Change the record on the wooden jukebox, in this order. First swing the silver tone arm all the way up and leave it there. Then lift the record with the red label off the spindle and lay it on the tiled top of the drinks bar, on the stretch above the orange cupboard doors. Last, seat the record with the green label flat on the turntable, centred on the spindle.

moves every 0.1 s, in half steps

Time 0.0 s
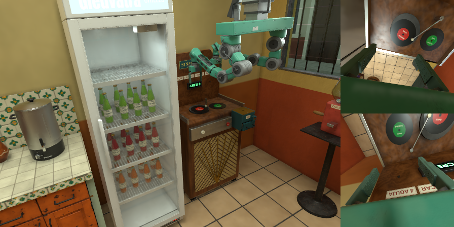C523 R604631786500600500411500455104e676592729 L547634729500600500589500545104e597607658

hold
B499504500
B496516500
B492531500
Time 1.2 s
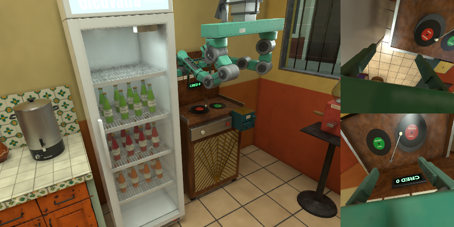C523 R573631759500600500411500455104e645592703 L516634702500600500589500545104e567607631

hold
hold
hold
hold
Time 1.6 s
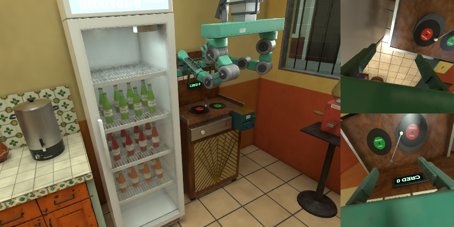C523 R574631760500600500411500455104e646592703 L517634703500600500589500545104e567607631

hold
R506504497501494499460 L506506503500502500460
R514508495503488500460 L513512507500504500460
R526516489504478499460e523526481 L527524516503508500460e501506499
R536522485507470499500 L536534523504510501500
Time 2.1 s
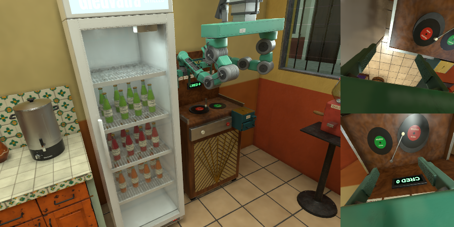C523 R576633759500600502414501448102e648594701 L519636705500600500590500543104e568608631

R543528481510464496460 L548546529504514501500
R546528481510462496460 L555552534506516500460
R546528481510460496460e527510476 L557556536506516500460e506552497
R544528482509460497460 L554554536506516500460
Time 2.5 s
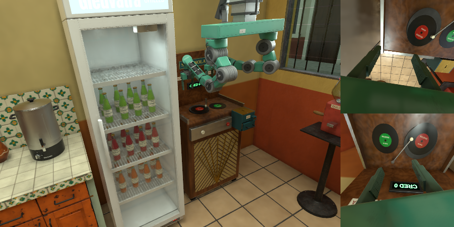C523 R584638755501600508430507429068e656599694 L529646711500600503594499534075e569615629

R544530482509460497460 L557554536506518500460
R546530481509462497460 L557554536506518500500
R544528480510462496467 L556554535506516500500
R543528481510462496500 L556554535506516500500
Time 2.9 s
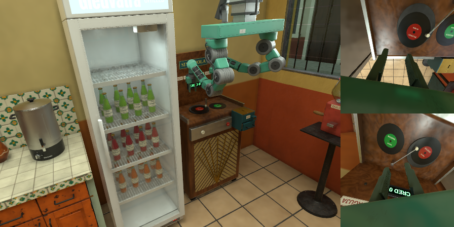C523 R593643751500599515451513414032e666604687 L540656718500600507597499523039e570622629

R544530480509462497500 L559554535506518500500
R544530482509462497500 L557554536504518501500
R543530481509460497500 L556554538504516501500
R543528481510460496500 L556554535506516500500
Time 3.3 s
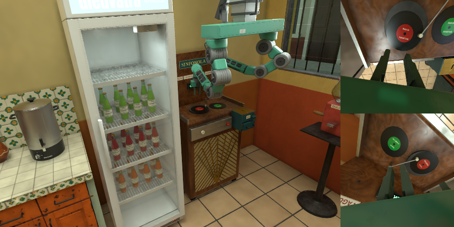C523 R601649748497598520475519405017e676607679 L551667724500600509599499512035e571627629

R543528481510462496500 L556554535506516500500
R543528481509462497500 L556554535506518500500
R543530481509462497500 L557554536507518502500
R541528480509460497500 L556554535507516502500e503504509
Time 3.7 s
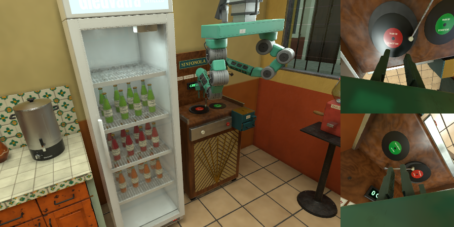C523 R608654745494597525497525403017e687609670 L560676731501599512600499502035e571629631

R541528480510462496500 L552556533506516500500
R541528480510462496500 L545560532506516500500
R541528480509462497500 L535562528506516500500
R539526479509464497500 L522562520506514500500
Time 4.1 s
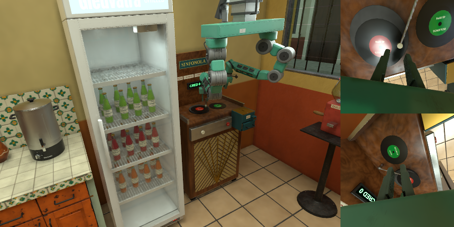C523 R617660740488595529526531409017e697613662 L571688738502599515599500490035e571630633

R530520485507472499500 L510548513503512500500
R519514490504482499500 L503530506503508500500
R510506496501490499500 L500514503
hold
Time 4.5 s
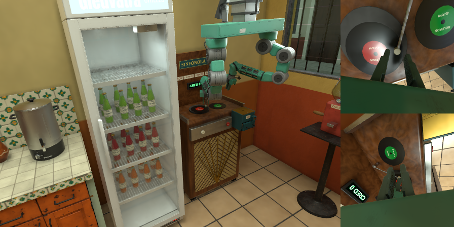C523 R622663738485594530539534414017e702615656 L572696739503599517599500484035e572631634

R500500500
hold
Re497540503
hold
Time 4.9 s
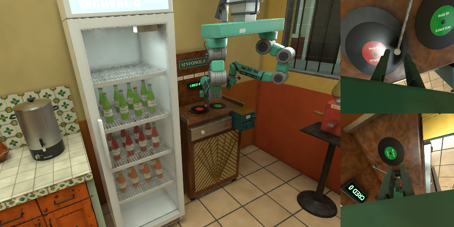C523 R622663738485594530539534415017e702615656 L572696739503598517599500484035e572631634

hold
Re497530500
hold
hold
L500510503
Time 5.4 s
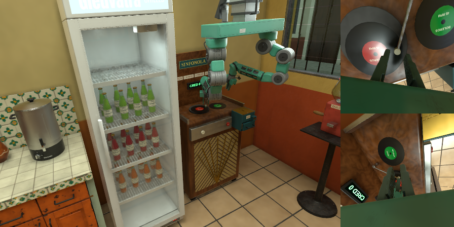C523 R622663738485594530539534415017e702616656 L572696739503598517599500484035e572631634

L501520504
L500532506
L501538507
L500536506
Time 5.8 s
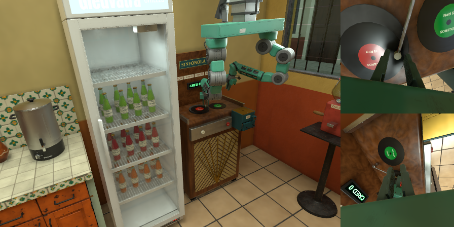C523 R622663738485594530539534415017e701616656 L572701740503598517599500484035e572632635

L503530506
hold
L500508500
L500500500
hold
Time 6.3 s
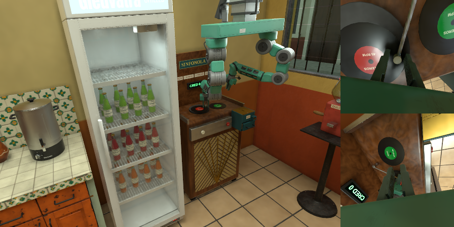C523 R622663738485594530539534415017e701616656 L572705741503598517599500484035e572632636

hold
hold
L500500500500500500476
hold
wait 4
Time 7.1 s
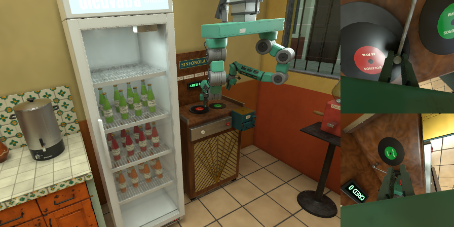C523 R622663738485594530539534415017e701616656 L572705741503598517599500484019e572632636

hold
hold
hold
hold
R499502499504496499500 L500490500
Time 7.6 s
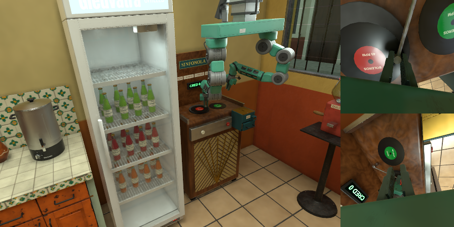C523 R622663738485594530539534415017e701616656 L572705741503598517599500484016e572632636

R499506496507490496500e508504500 L500478500
R499510490509480492500e516512502 L500458503503500500500e500500497
R496512487513474488500e521514505 L500444506506500500500e500492492
R495512486517468486500e527512508 L501432510507500499500e500488494
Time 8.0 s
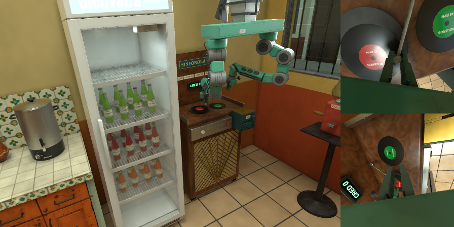C523 R622664736486593534550536422017e704618657 L572698741503598517599500483017e572632635

R493514484517466486500 L503428514507500499500e500490500
R495516486517466486500 L502428520
R495516486519468485500 L504430524507498499500
R493516484519468485500 L504432530
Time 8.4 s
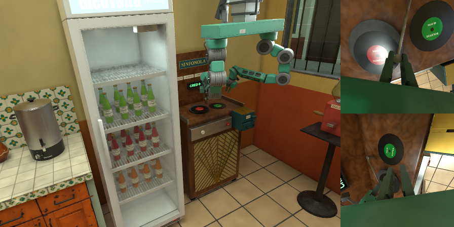C523 R620667733486590542569539440017e710618658 L573685744503598520599500484017e572630637

R492516483517466483500 L505436534507500499500
R493514484516466485500 L506436541
R493514484517466486500 L506440544506500500500
R493516484517466486500 L508442551506498500500
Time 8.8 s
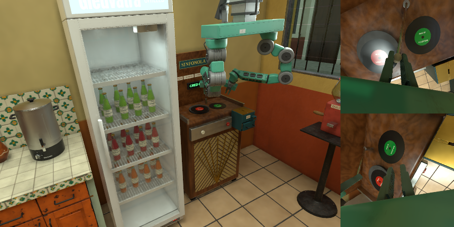C523 R619670730485586549585537461017e715617661 L574673751504597523599500484017e572627643

R492516483517466486500 L509448552507500499500
R490514484519466485500 L509452555
R492514483519466485500 L509456558507500499500
R492514483517466486500 L509460564
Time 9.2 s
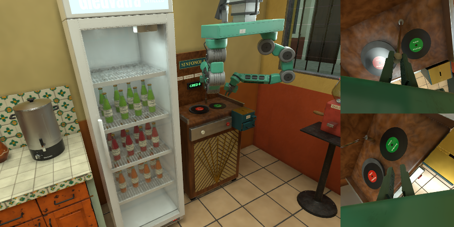C523 R617673727482581556594531486017e720615666 L576663761505597526599500484017e572624653

R492514483516466485500 L509464564506500500500
R490514484516468485500 L509470561506500500500
R490514484517466486500 L508476554
R490514484517466486500 L506484541506500500500
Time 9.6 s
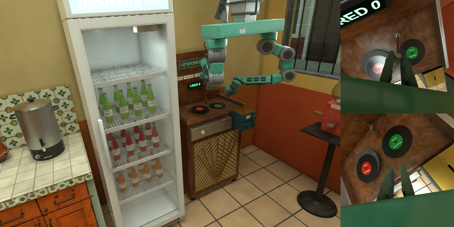C523 R616675724477577560597521510017e723615671 L577658773505596528599500484017e572619663

R492514483517466486500 L505488534
R489514483517468486500 L505490528504500499500
R492514483516470488500 L504492527504500499500
R493510487512476489500 L504492524506500500500
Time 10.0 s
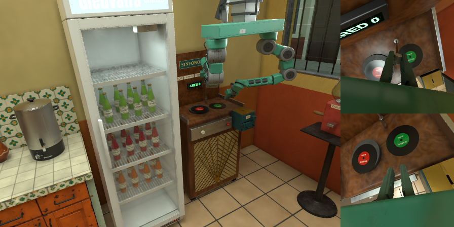C523 R614678720470572563594510533017e725614675 L578656779505595529599500484017e573617668

R494508491509484492500 L502494520
R496502496504492496500 L501494513
R497502497501496499500
R500500500
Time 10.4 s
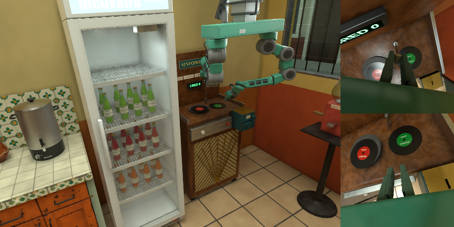C523 R613679719468571563591505541017e726614677 L579656781505595531599500484016e573616670

hold
hold
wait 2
R501500501
hold
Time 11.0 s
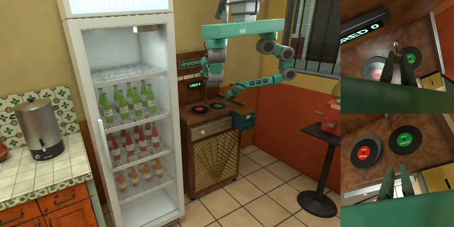C523 R613679719468571563591505541017e726614677 L579656781505595531599500484016e573616670

hold
hold
R494502500504498496500 L500498503500500500519
R490506498509494492500e487522512 Le500496503
R480512497516490485500e474536522 Le501494501
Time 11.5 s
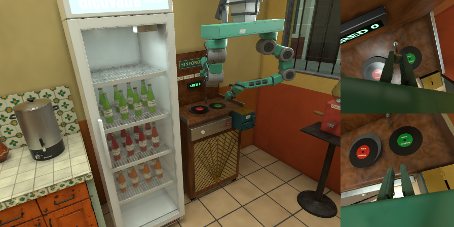C523 R612680719469570565590500543017e725615678 L579656781505595530599500484016e573616670

R475516497522486479500
R468516495524484476500
R466518494526484475500 L499502499
R466518491527484474500 L499504490
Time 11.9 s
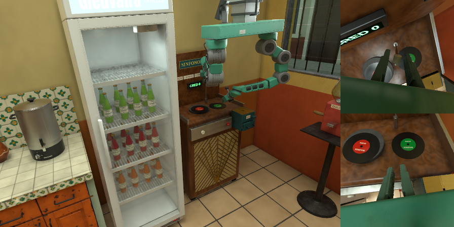C523 R606683718473563573584479550017e717622682 L579655781505595531599500484036e573615670

R466518491527484474500 L497502483
R466518491527482474500 L496498470
R466518491527482474500 L494498456
R466518491527482474500 L488502442
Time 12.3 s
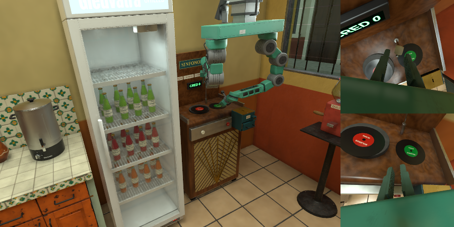C523 R600687716474553580572455553017e707627684 L578655775505595531599500484036e573618665

R463518491526484475500 L484510435
R465520489526484475500 L479524435496500501500
R465518489527484474500 L476538440493500501500
R466518491527482474500 L471550447490500501500
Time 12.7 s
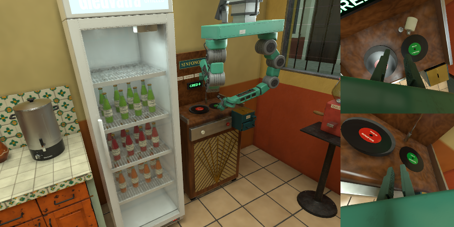C523 R593690714473543586557434550017e697631684 L574660763504596528599500484036e572623655

R463516491527482474500 L473556451490500501500
R463518491527482474500 L471556453490500501500
R462518489527482474500 L471556453490500501500
R463518488525482474500 L471556453490500501500
